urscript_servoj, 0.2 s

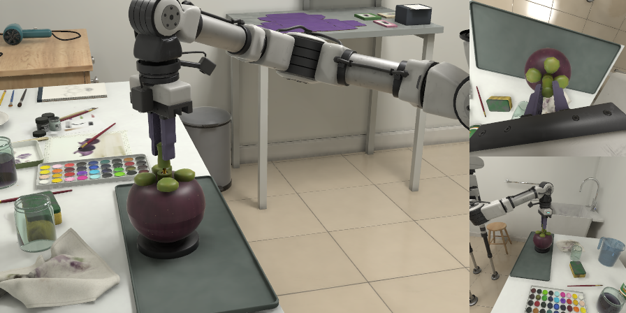R joints 40 92 -70 86 91 -110 -172, 794 21 181, 0 0 -100, -64 77 0, 20. Torso joints 525. Camera 694 1032 568, -2 -93 -37, -100 2 -1
servoj([0.6899, 1.6117, -1.2272, 1.5044, 1.5888, -1.9198, -3.0089])
rq_move(209)
set_torso([0.525])

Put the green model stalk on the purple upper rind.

servoj([0.6960, 1.6123, -1.2441, 1.5102, 1.5927, -1.9017, -3.0089])
rq_move(223)
set_torso([0.529])
